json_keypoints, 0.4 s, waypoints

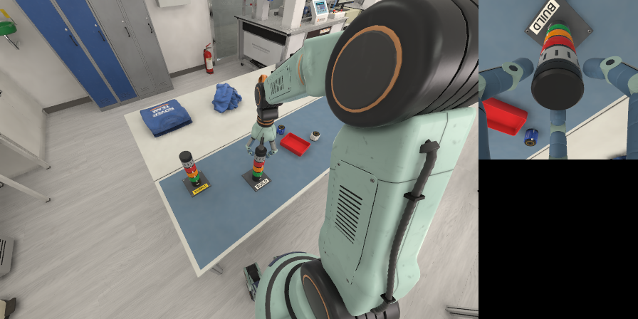R 443 -27 223, -1 0 -100, 86 52 -1, 55, tips 0 -35 147, 30 18 146, -31 18 146. Base. Camera 44 188 730, 59 -18 -79, -29 -96 0
{"arm": {"points": [444.1, -26.6, 342.5, 410.8, -46.2, 222.9, 474.7, -7.4, 222.1], "thumb": [0.0, -35.4, 146.7], "index": [30.4, 17.9, 146.2], "middle": [-30.8, 17.6, 146.3]}, "base": [0.0, 0.0, 0.000]}

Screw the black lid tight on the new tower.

{"arm": {"points": [443.5, -26.8, 342.6, 436.5, -63.7, 222.6, 448.5, 10.0, 222.5], "thumb": [0.0, -35.2, 146.7], "index": [30.5, 18.1, 146.1], "middle": [-31.0, 17.6, 146.2]}, "base": [-0.3, 0.1, 0.000]}
